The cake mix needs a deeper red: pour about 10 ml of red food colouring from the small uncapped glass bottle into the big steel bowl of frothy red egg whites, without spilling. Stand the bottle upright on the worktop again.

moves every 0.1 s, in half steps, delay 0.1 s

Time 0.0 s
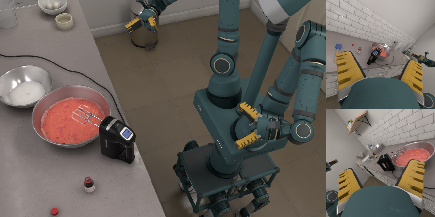C550 R491744557463507407415538536087e578694586 L572730429402507517513465593087e639695498

hold
L482512497498500498500
L456532493494502494500
L431552489491502491500
L415564485489502489500
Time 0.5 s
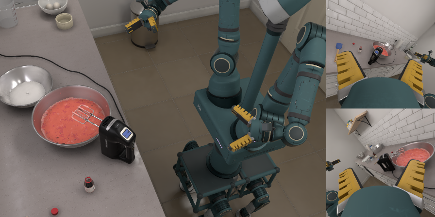C550 R491744557463507407415538536087e578694586 L566734428402510517513468594087e638694494

L407572485489502487500
L407572485487502487500e471488404
L407572485487502487500e466494397
L405574485487502487500e466504387
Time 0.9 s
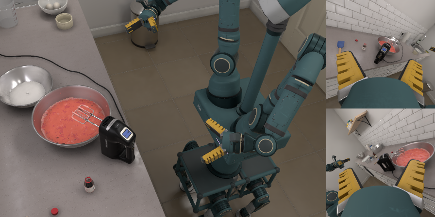C550 R491744557463507407415538536087e578694586 L546750425404521518513475596087e634691475

L403574485487504487500
L407572487487504489500
L405572489489502489500
L407572489489502487500
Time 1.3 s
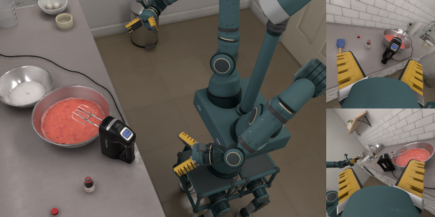C550 R491744557463507407415538536087e578694586 L525766422407531519514483597087e626694448

L407572489487504487500
L405574489487504489500
L405576489489504489500
L404576491489504487500
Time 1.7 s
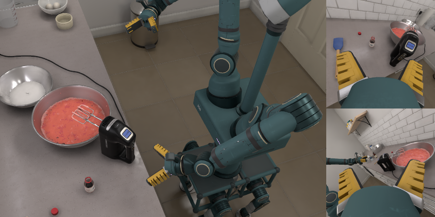C550 R491744557463507407415538536087e578694586 L504781420410540519517490598087e613705424

L406574493489504487500
L404576495489504489500
L408576497489504491500
L410574499491504491500
